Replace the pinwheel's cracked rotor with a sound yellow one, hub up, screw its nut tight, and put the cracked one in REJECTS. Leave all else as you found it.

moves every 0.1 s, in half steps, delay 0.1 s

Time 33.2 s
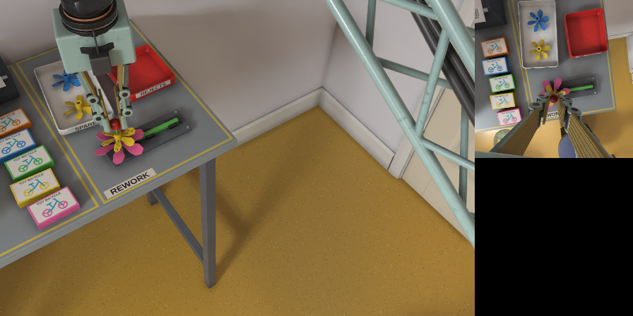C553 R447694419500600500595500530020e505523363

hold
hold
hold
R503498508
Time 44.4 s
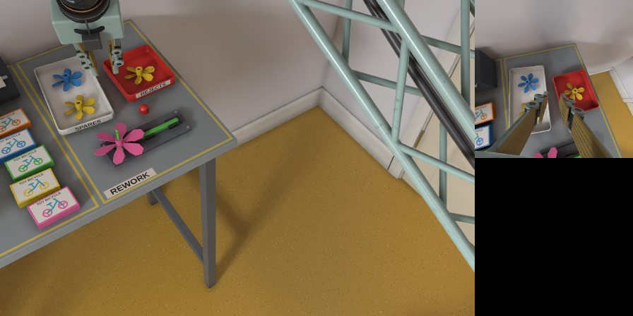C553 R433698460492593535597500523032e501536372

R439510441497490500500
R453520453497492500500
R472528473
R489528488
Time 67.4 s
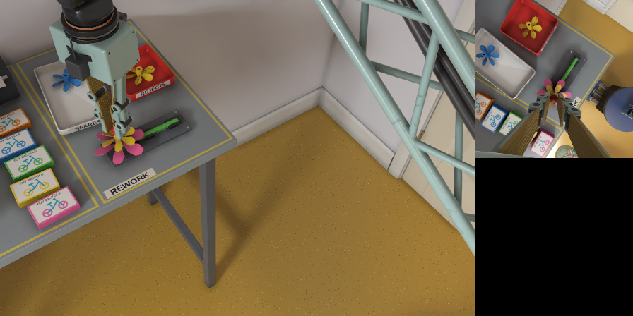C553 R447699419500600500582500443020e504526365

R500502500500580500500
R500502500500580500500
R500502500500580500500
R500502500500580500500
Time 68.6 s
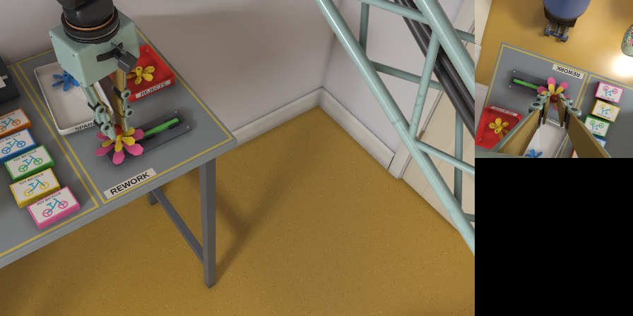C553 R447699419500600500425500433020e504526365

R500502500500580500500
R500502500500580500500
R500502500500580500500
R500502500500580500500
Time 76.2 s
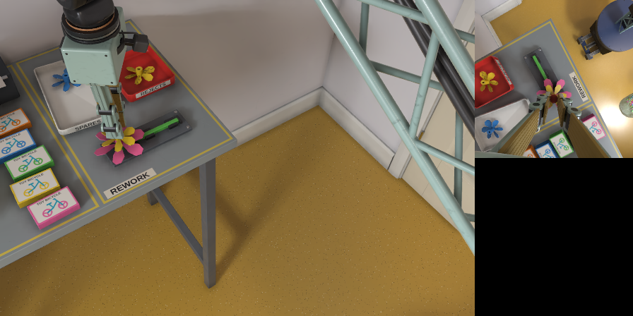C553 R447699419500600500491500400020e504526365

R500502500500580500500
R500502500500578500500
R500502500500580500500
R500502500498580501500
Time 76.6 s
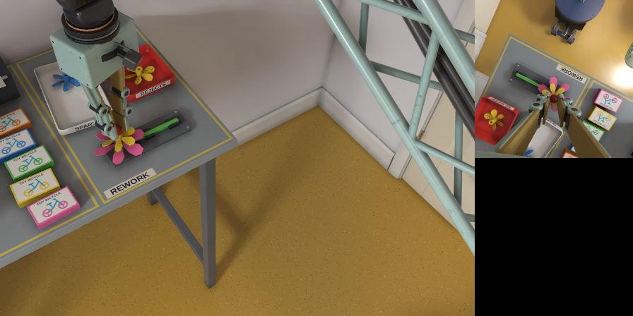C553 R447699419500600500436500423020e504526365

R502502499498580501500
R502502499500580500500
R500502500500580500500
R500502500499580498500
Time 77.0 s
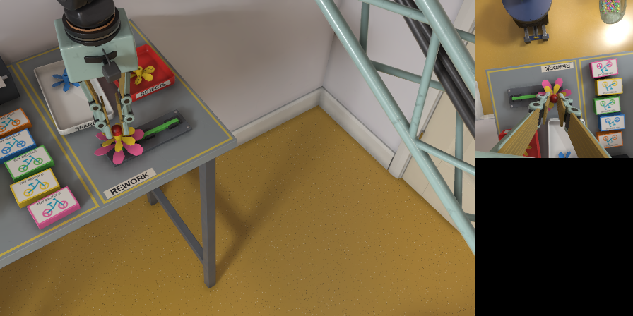C553 R447699419500600500404500473020e504526365

R500502500498580501500
R500502500500580500500
R500502500500580500500
R500502500500580500500
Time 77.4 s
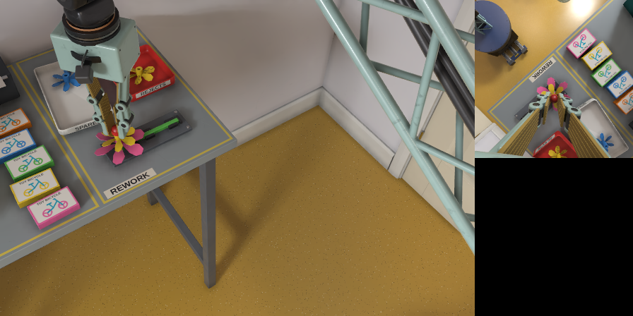C553 R447699419500600500405500532020e504526365

R500502500500580500500
R500502500500580500500
R500502500500580500500
R500502500500580500500
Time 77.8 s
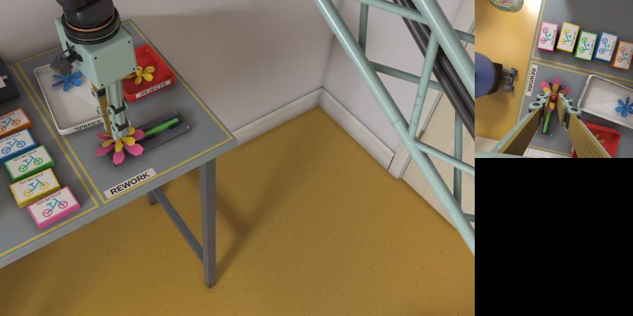C553 R447699419500600500440500580020e504526365

R500502500500580500500
R500502500500580500500
R500502500500580500500
R500502500500580500500
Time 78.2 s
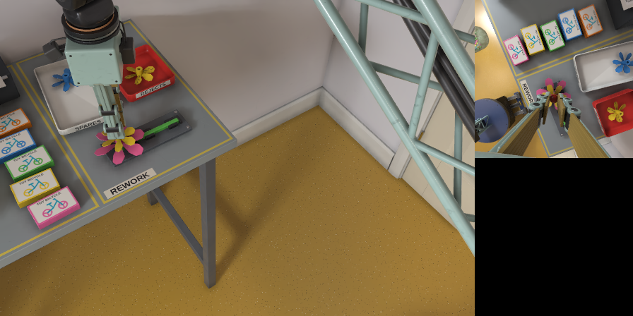C553 R447699419500600500497500600020e504526365

R500502500500580500500
R500502500500562500500
R500502500500530500500
hold
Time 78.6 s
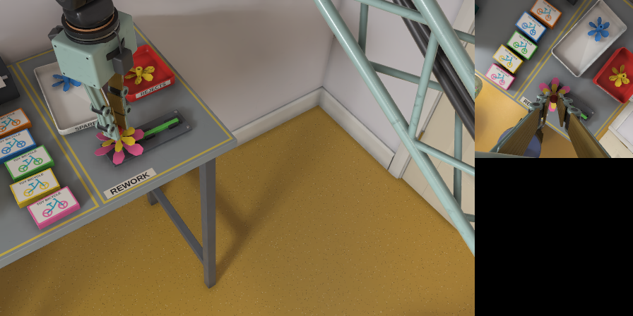C553 R447699419500600500545500589020e504526365

hold
R500500500500496500510
R500500500500488500508
R500500500500460500500
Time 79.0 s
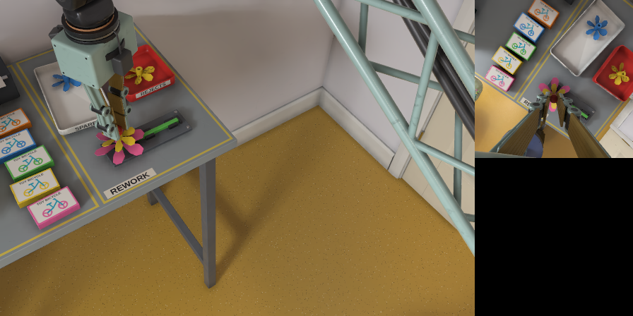C553 R447699419500600500545500589020e504526365

R500500500500432500500
R500500500500420500500
R500500500500418500500
R500500500500420500500
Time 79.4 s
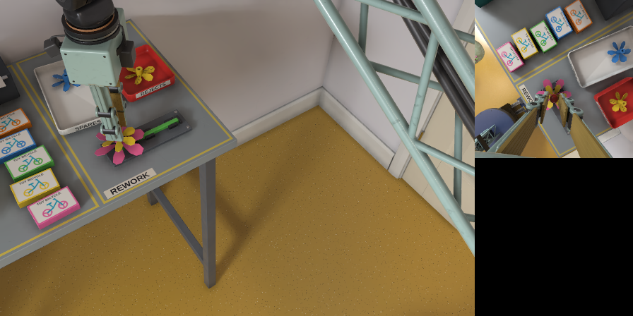C553 R447700419500600500497500600028e504526365

R500500500500420500500
R500500500500418500500
R500500500500418500500
R500500500500418500500
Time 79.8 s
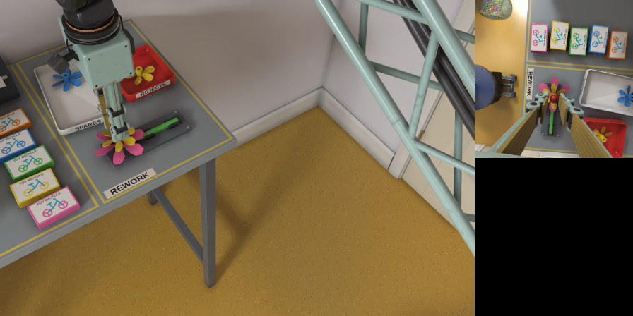C553 R447700419500600500440500580028e504526365

R500500500500420500500
R500500500500420500500
R500500500500418500500
R500500500500418500500
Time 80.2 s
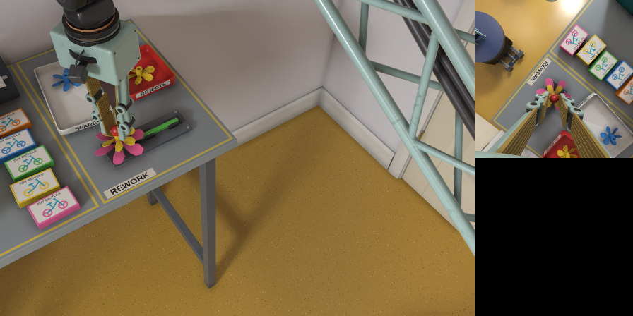C553 R447700419500600500405500531028e504526365

R500500500500420500500
R500500500500418500500
R500500500500418500500
R500500500500418500500
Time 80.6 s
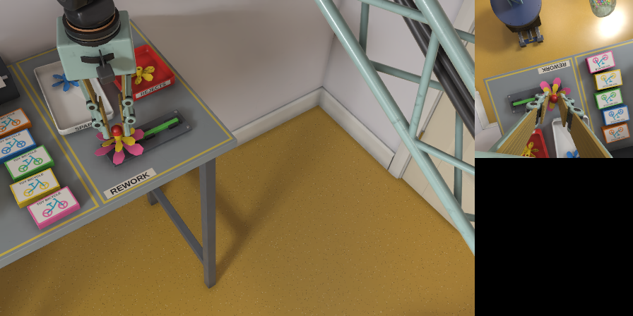C553 R447699419500600500404500471028e504526365

R500500500500420500500
R500500500500420500500
R500500500500420500500
R500500500502420499500
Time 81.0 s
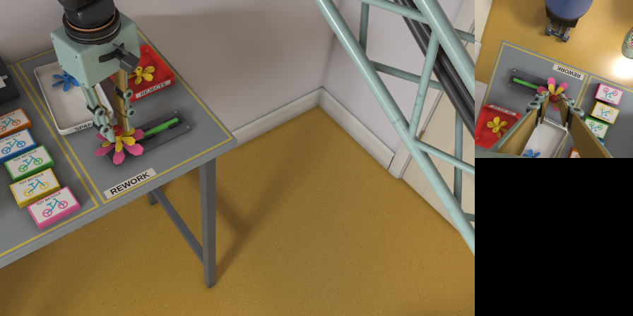C553 R447699419500600500438499421028e504526365

R500500500502418499500
R500500500500418500500
R501500502500418500500
R500500500500424500500
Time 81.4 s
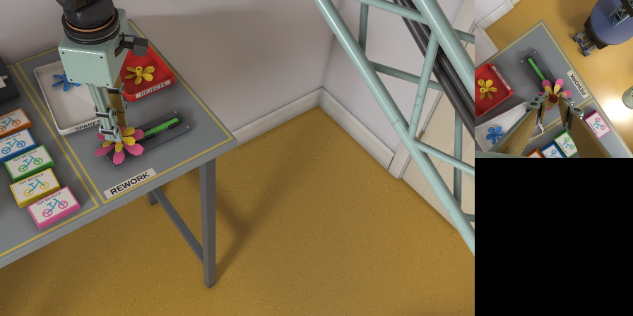C553 R448700419500600500495500400028e504526365

R499500498500448500500
R500500500500474500472
R500500500500488500500
R500500500500500500500
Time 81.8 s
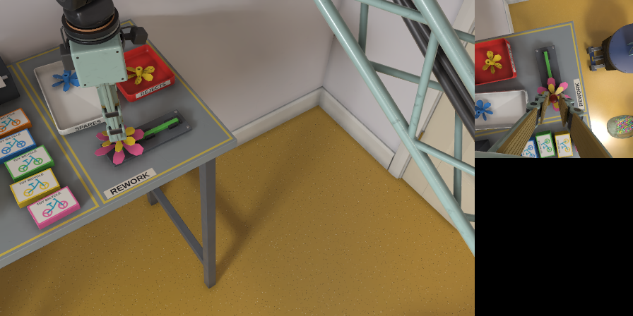C553 R447700419500600500529500404028e504526365

R500500500500532500500
R500500500500564500500
R500500500500580500500
R500500500500582500500
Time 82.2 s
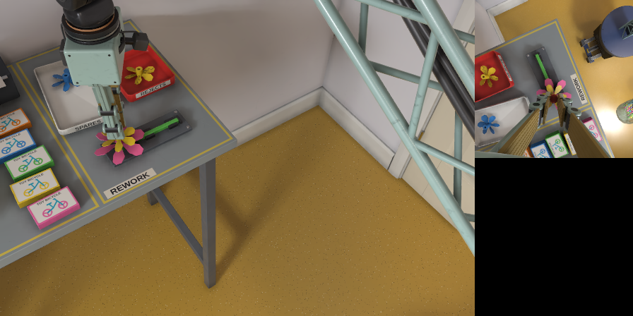C553 R447700419500600500499500400020e504526365

R500500500500582500500
R500500500500580500500
R500500500500580500500
R500500500500582500500
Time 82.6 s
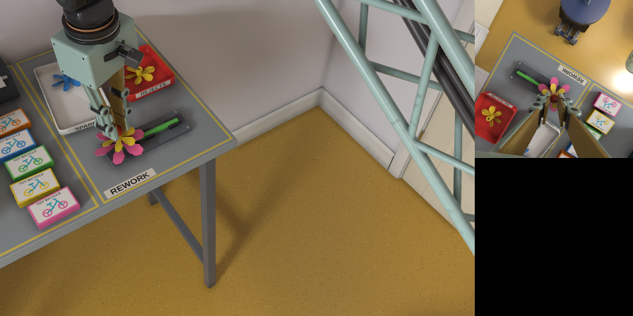C553 R447700419500600500442500419019e504526365

R500500500500582500500
R500500500500580500500
R500500500500580500500
R500500500500582500500
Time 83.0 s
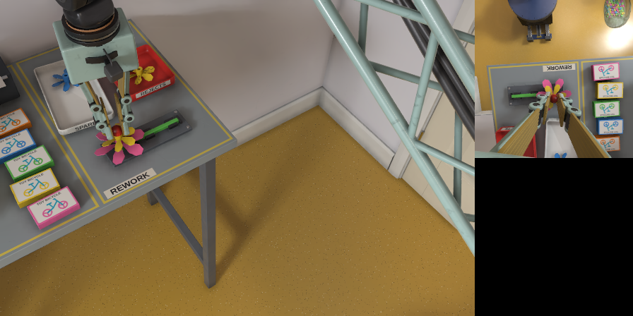C553 R447700419500600500406500467019e504526365

R500500500500582500500
R500500500500580500500
R500500500498578501500
R500500500498578501500
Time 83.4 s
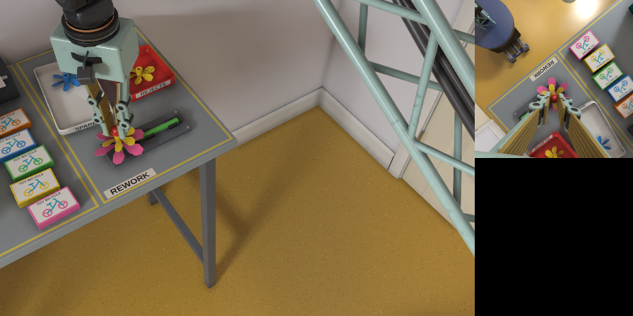C553 R447700419500600500404500527019e504526365

R500500500500580500500
R500500500500580500500
R500500500500580500500
R500500500500580500500
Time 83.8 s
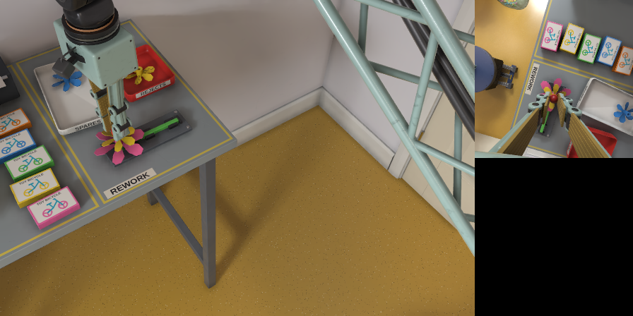C553 R447700419500600500435500576021e504526365

R500500500500580500500
R500500500500580500500
R500500500500580500500
R500500500500562500500
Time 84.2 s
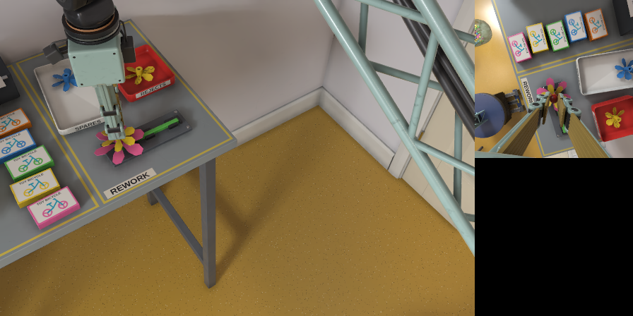C553 R447700419500600500488500599021e504526365

R500500500500532500500
hold
hold
R500500500500502500511
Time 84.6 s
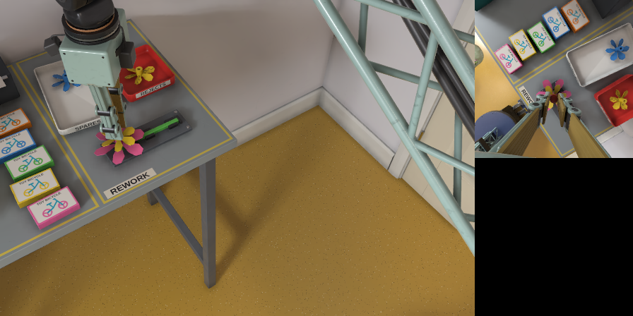C553 R447700419500600500509500600021e504526365

hold
hold
hold
R500498500500500500540
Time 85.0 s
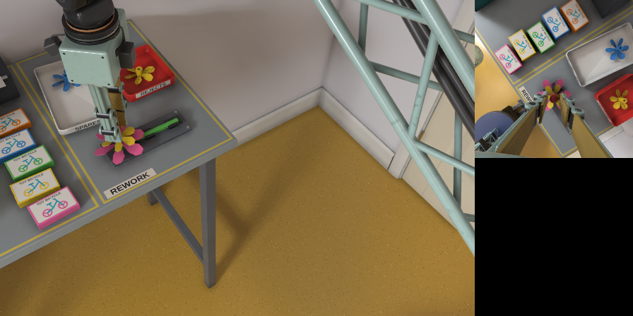C553 R447700419500600500510500600032e504526365

R500488500500500500540
R502472499500500500540
R503448498502500503540
R505428496506500508540
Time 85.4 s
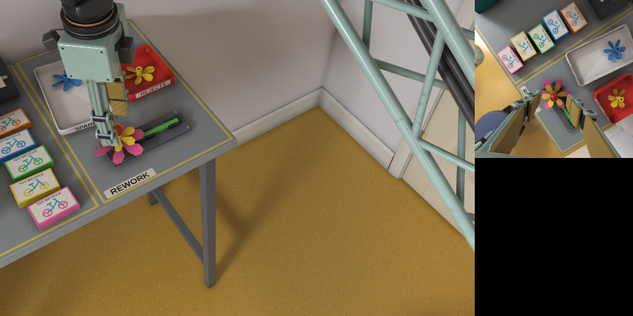C553 R447695419500600500509500600074e505525364

R510422490512500513540
R513428488518500517540
R514438485520500520540
R515444486519500518540
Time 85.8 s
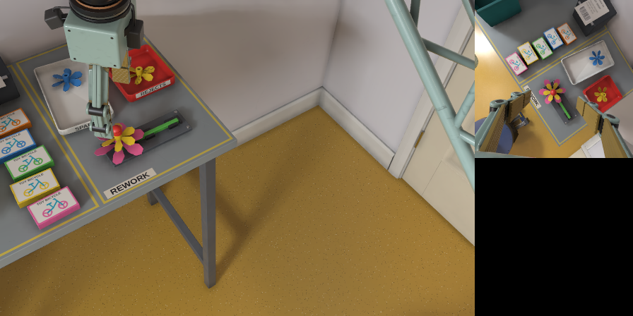C553 R450680417489599511510490599130e514510355

R512460489514500515539
R505474494509500508500
R502490499502500503500
hold
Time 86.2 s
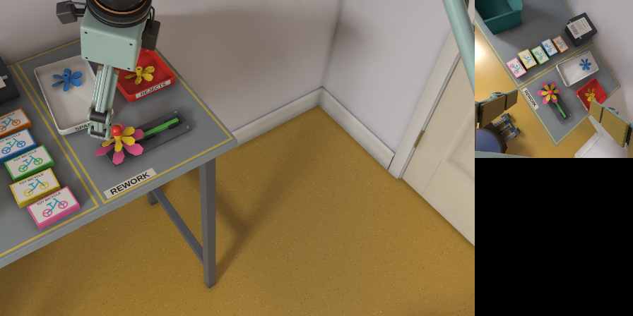C553 R452672415479595521512481598176e522499346

R501502502
hold
hold
hold
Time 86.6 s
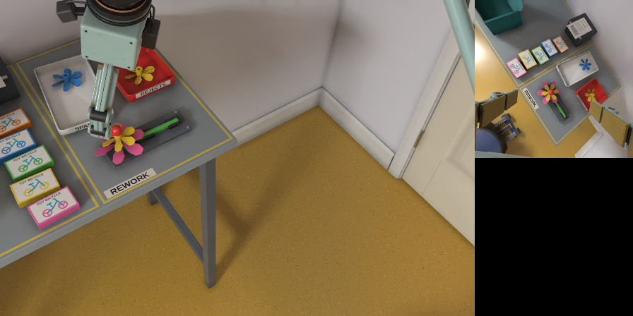C553 R452672415479596520511482598176e523499347

hold
hold
hold
hold
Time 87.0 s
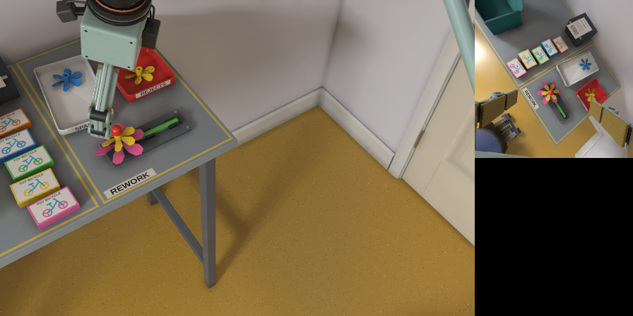C553 R452672415479596520511482598176e523499347

hold
hold
hold
hold
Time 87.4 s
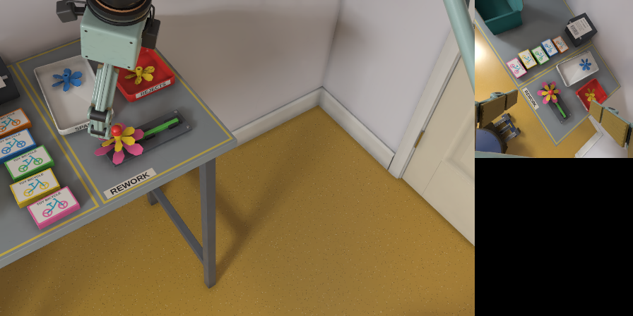C553 R452672415479596520511482598176e523499347

done
